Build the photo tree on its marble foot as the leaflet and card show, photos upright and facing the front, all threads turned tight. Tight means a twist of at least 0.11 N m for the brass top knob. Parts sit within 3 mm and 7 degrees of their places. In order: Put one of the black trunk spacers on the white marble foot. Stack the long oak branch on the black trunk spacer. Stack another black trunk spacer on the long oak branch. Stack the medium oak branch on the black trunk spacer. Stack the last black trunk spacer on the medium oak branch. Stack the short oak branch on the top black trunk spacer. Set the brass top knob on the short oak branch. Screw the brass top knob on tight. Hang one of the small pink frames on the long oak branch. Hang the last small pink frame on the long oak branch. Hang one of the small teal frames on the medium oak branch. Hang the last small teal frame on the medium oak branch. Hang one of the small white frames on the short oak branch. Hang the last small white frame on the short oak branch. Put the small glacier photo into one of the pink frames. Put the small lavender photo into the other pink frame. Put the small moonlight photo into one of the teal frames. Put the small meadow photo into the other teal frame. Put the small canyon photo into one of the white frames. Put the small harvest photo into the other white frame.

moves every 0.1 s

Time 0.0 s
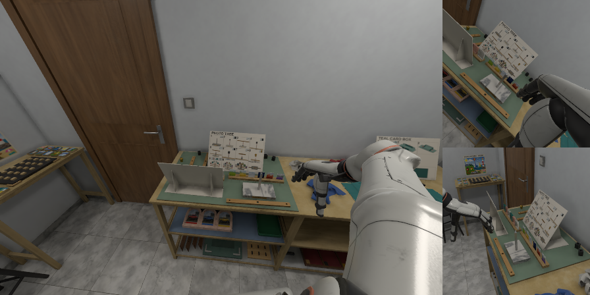C533 R587617349500600501490499599136t521485675i530648677m506649678r482650673l460647646e523540244

hold
Ri499500500m500498500
Ri497500500m500473498r500485502l500497502
Ri494500500m501437479r501441491l502469509
Ri493500499m502423446r502416458l509424494
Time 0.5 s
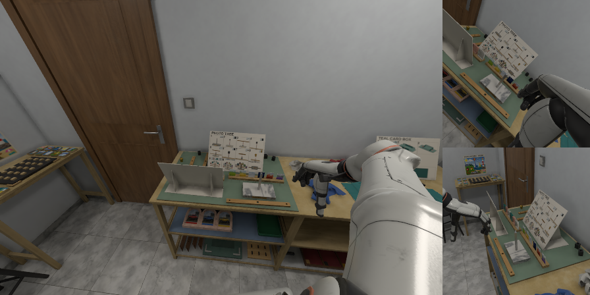C533 R587617349500600501490499600118t521484675i525648677m506599666r483607670l462626654e523540244

Rm503446439r503430425l510414454
Rm502478457r502470440l506446436
Rm501495484r501494471l501487452
Rm500499491r501500495l499502479
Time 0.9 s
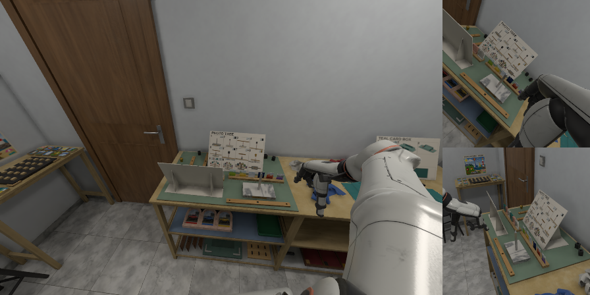C533 R587617349500600501490499600097t521484675i522643678m509562611r485557601l469555591e523540244

R500500500m500500494r501500497l501500495
Rr500501494l501500495 B503502498
B512507494
Rr500500497l501501498 B523514488
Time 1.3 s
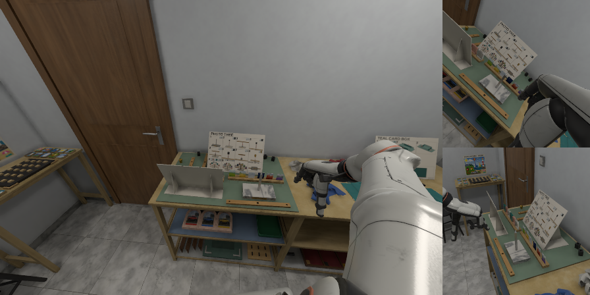C533 R587617349500600501490499599097t521484675i522643678m509562606r486557595l470555585e523541244

Rr500500499 B535521482
Rr500500499 B543526478
B549529474
B551530473
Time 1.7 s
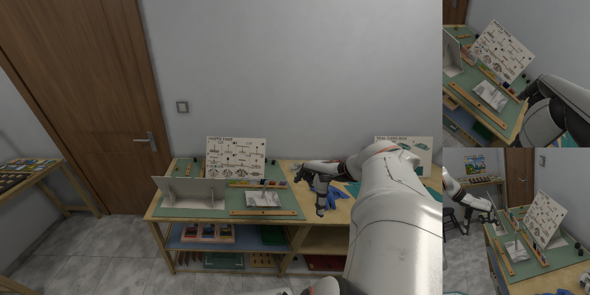C533 R587617349500600501490499599097t521484675i522643678m509562606r486557594l470555585e525540241

B551530473
B549529474
B544526477
B537522480
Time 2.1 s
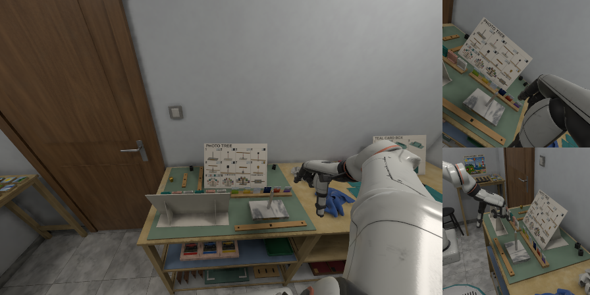C533 R587617349500600501490500599097t521484675i522643678m509562606r486557594l470555585e523540244

B527516486
B515510492
hold
hold
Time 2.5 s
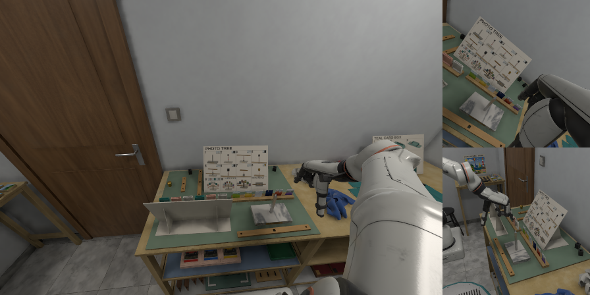C533 R587617349500600500490500599097t521484675i522643678m509562606r486557594l470555585e523540244

hold
hold
hold
hold
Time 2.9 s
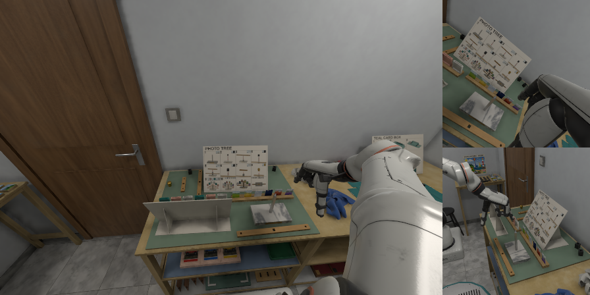C533 R587617349500600501490499599097t521484675i522643678m509562606r486557594l470555585e523540244

R502504508500501501500t500501500i499500500
R505508517t500507501i500495500
R506512524500502502500t500512501i500490500
R507514528500503502500t500515501i500489500
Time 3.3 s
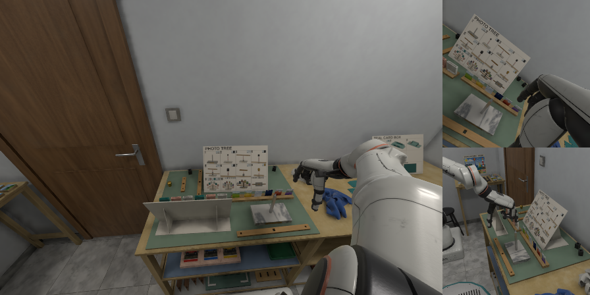C533 R589621357498600500492500600083t522494676i522634678m509562606r486557594l470555585e528539249

R509516532500503502500t500513500i500490499
R510517535501504503500t500513500i500489500
R510518537502505503500t500513500i500489500
R510519539501505503500t500513500i500487500
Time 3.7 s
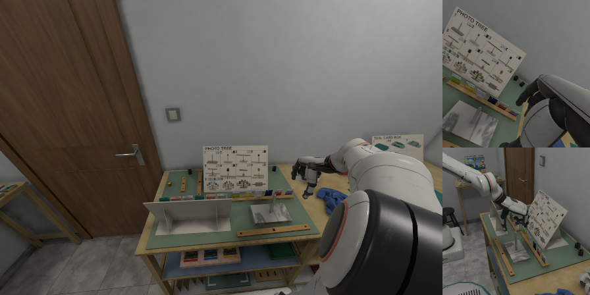C533 R593629373492600499498501600059t522511677i522620678m509562606r486557594l470555585e540538261

R510519540501505504500t500511500i500488495
R511518539502506504500t500509496i500488488
R511518538503506504500t500509490i502488480
R510518537503506503500t501510482i502490484
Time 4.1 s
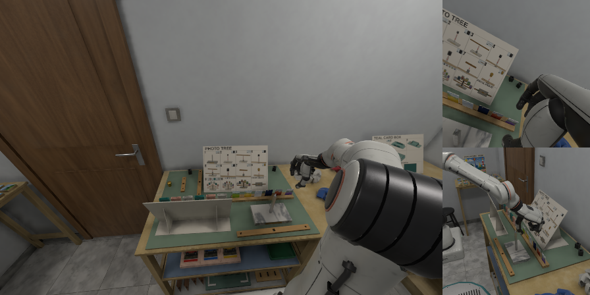C533 R597637390485599500506501600035t522525670i523602661m509562606r486557594l470555585e551540276

R510519538502506504500t500506487i501497491
R510519538502506504500t500503491i500497498
R511519538503507504500t501505494
R510518538503507504500
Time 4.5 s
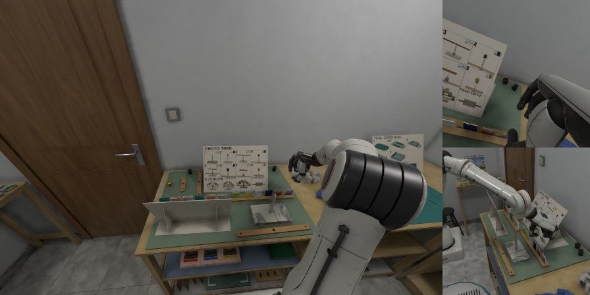C533 R601646407478598502515501599026t523532656i524598656m509562606r486557594l470555585e560546290

R510518538503506504500
R510518538503506504500t500502499
R511518538503507504500t499499502i500498500m500500499r500500499l500500499
R511518538503507504500t500503500i501495499m500500497r500500497l500500497
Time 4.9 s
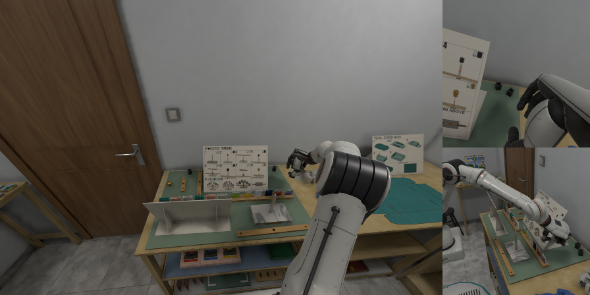C533 R605654424471596505523501597024t523534655i524597656m509562605r486557594l470556584e568556304

R510518538503506504500t501501500i500499500m501500500r500500499l500499500
R510518538503506504500i500501500m500500501r500500501l500500501
R510518537503506503500
R510518538503506503500
